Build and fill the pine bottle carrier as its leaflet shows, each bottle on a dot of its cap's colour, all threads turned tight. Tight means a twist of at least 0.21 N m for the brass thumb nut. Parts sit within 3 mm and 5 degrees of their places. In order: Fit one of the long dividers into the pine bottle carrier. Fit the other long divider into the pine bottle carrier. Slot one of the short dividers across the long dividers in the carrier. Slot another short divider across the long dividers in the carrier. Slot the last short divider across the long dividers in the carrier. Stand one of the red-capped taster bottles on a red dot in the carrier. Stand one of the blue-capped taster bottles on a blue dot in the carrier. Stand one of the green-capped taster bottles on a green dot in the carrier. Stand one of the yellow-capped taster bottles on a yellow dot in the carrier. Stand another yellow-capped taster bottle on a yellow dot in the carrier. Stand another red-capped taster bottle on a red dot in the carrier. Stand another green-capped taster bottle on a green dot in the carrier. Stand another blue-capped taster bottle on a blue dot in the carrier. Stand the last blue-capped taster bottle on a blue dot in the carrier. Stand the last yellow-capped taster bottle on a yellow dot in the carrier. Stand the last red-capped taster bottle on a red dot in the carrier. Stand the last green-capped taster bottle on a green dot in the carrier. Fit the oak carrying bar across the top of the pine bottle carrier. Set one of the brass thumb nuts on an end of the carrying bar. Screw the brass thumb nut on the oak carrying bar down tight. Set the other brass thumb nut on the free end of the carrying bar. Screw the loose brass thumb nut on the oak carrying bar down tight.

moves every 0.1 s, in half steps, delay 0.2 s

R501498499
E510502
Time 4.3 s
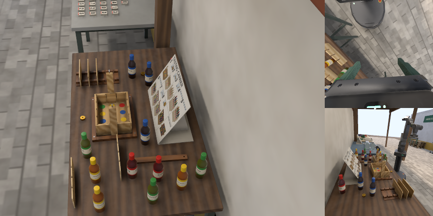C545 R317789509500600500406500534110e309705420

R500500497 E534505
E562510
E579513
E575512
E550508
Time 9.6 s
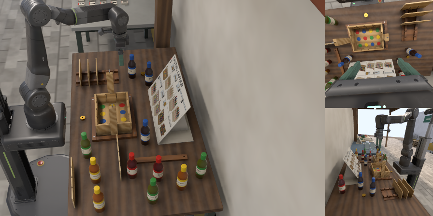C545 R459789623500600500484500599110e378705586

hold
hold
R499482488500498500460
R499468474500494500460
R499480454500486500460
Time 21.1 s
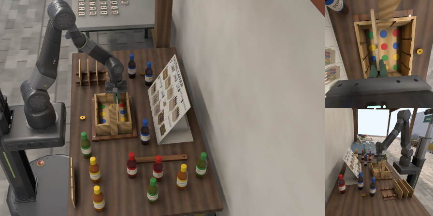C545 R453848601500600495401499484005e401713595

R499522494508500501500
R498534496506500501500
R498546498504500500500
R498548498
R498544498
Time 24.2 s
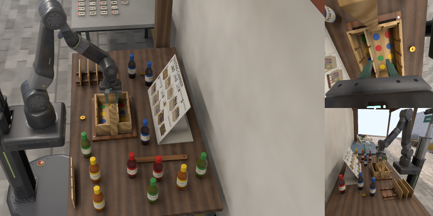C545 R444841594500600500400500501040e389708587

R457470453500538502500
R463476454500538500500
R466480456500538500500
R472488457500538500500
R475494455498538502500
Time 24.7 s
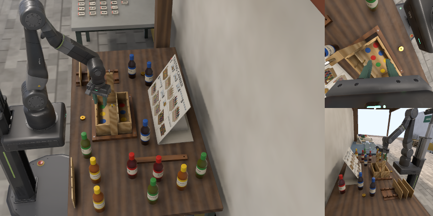C545 R433833581500600501407500537040e374703578

R477494455498536502500
R481494456500536500500
R482494458500538500500
R482496458498538500500
R484496456498538500500
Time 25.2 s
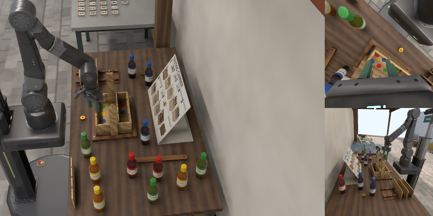C545 R427831569500600501427499568040e367702574

R486494456500538500500
R488494457500538500500
R490496457498538500500
R490496459498538502500
R492496459500536502500
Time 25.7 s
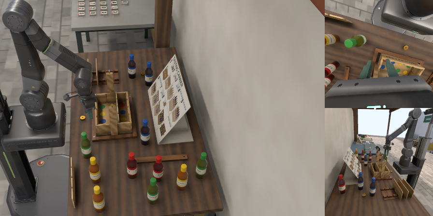C545 R423830556501600500456500590040e364702573

R492496457500536500500
R492496457498538500500
R494498459498538500500
R494498459500538500500
R494498457500538500500
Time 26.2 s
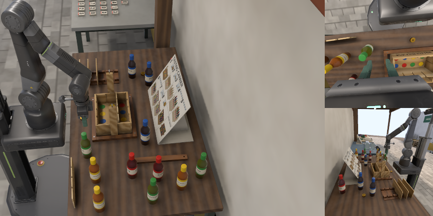C545 R421829546500600500488500599040e364702572

R497498455498538500500
R497498455498538500500
R494498457500538500500
R494496457500538502500
R497496455500536502500
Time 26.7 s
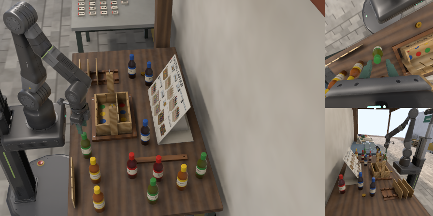C545 R420829532501600500528499596040e368702569

R497498455500536500500
R497498453498538500500
R495498453498538500500
R495496451500538500500
R495496449500538500500
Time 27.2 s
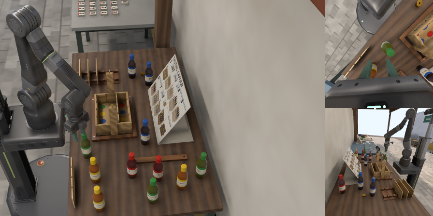C545 R419828519500600500560500580040e372703565

R495498449498538500500
R493498447498538502500
R492496445500538502500
R490496441500536500500
R488498438498536500500
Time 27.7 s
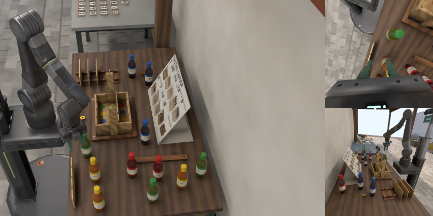C545 R417827504500600500585500552040e377705558

R485500434498536500500
R484508438500532500500
R485524450500524500500
R490534465498516500500
R494528483498508500500
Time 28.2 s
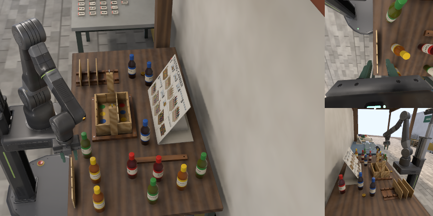C545 R414829488500600501597500525040e380707549

R498516496
R498506502
hold
hold
hold
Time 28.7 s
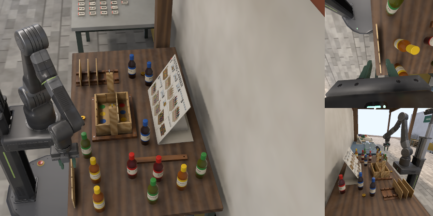C545 R413834485500600500598500520040e384709543

hold
hold
R502500504
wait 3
R500518504
R499542506
R499564506
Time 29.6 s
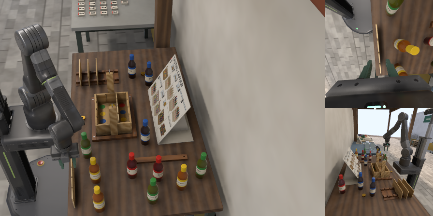C545 R413835485500600500598500520040e384709543

R501576506
R501584506
R500584504
R498572502
R498558504
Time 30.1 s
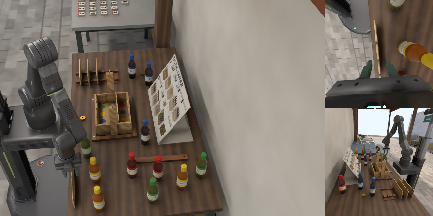C545 R413857486500600500598500520040e396719530

R500540504
R500524502
hold
hold
hold
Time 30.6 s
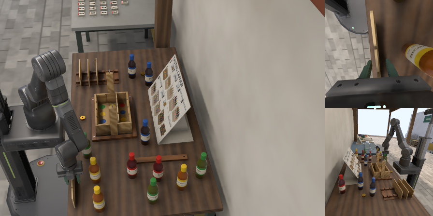C545 R413867486500600500598500520040e402724523

hold
hold
R500500502500500502460
hold
hold
hold
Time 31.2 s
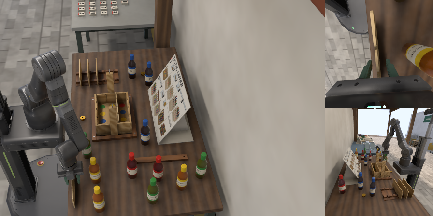C545 R413867486499600500598501520040e402725523

hold
hold
hold
hold
R498486504
R495466508
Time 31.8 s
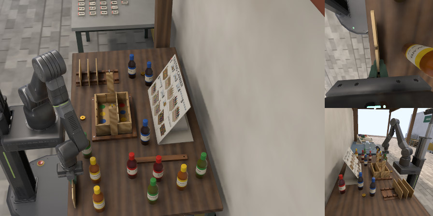C545 R413868486499600500598501520005e402725523

R490446523
R481432546
R475428564
R476426572
R480426574
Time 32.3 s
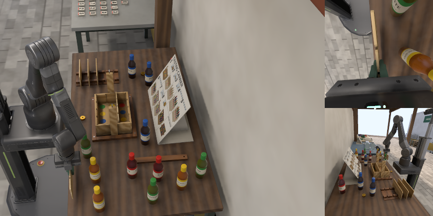C545 R410855493500600500598500520005e395717533

R486426577
R492426578502502500500
R498426578
R504428577
R510430573
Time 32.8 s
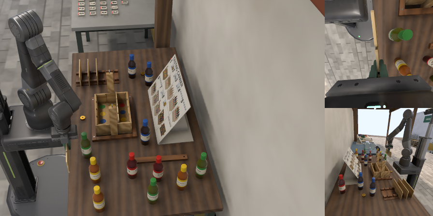C545 R406832516499600500598501519005e370703564

R516446576
R524468581502502498500
R531486588
R540496595
R546500597
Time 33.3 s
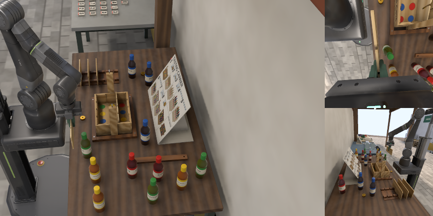C545 R411820538500600500598500519005e351702575

R548500598502502500500
R550500596
R553502592
R549512586
R544530579
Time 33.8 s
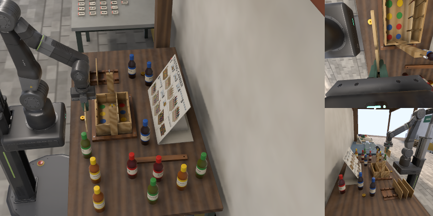C545 R424820564500600499598500518005e354702572

R542546579502502498500
R542554581
R538558582
R534558582
R529554573
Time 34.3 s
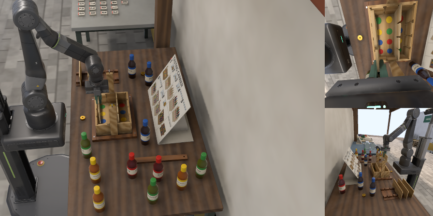C545 R435832586500600499599500517005e375703579

R520548556
R510538535
R504526517
R502514504
hold
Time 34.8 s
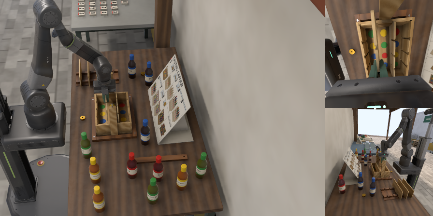C545 R439844599500600500599500517005e389708590

R498500500
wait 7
R500500498
hold
R498498498
hold
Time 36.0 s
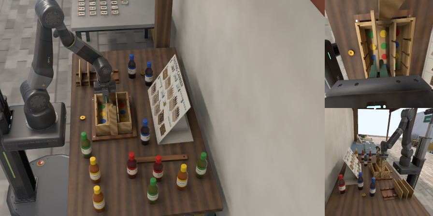C545 R440845599500600500599500517005e390708590

hold
R498500500506502503500
R498500500510502503500
R500506498508502501500
R500512498504500500500
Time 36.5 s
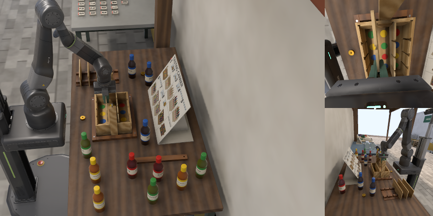C545 R439845599499600503599500516005e390708589

R498514496
R498512496
R498512496
R500512498498500500500
R500516500494502499500
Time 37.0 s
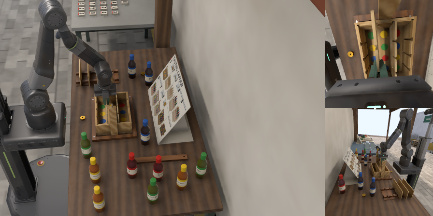C545 R439848598499600506599500516005e393709590

R498524500492502499500
R498536502494500499500
R498544500496500500500
R498548500
R498544500
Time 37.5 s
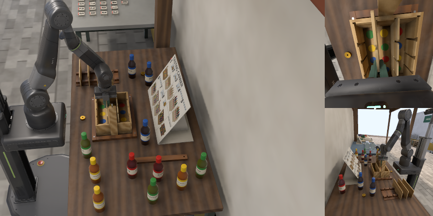C545 R439856598499600501599501516005e402714596

R498532500
R498520500
hold
hold
R498500498
